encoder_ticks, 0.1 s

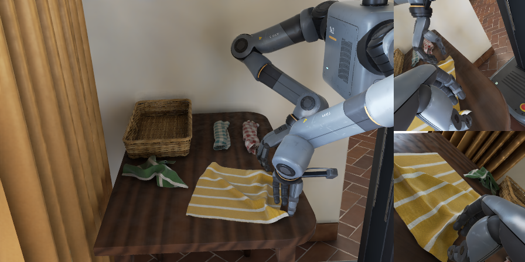R joints 64 39 -123 139 3 -96 134, 285 -33 39, 1 0 -100, 100 -2 1, 27, tips 17 25 123, 25 69 125, 6 68 125, -15 69 121. L joints 55 96 -96 141 100 -29 -63, 294 201 50, 0 0 -100, 13 99 0, 28, tips 17 -25 124, 26 -69 125, 6 -69 125, -15 -69 121. Torso joints 657. Base. Camera 538 1063 648, -1 -92 -40, -100 3 -4
2776,2488,643,3624,2082,952,3576,27,17,25,123,25,69,125,6,68,125,-15,69,121,2673,3140,958,3656,3191,1715,1336,28,17,-25,124,26,-69,125,6,-69,125,-15,-69,121,657,0,0,2048

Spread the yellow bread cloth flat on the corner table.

2761,2477,650,3612,2085,934,3597,27,16,25,124,25,68,125,6,68,124,-15,69,121,2672,3136,957,3654,3187,1718,1338,28,17,-25,124,26,-69,125,6,-69,125,-15,-69,121,657,0,0,2048
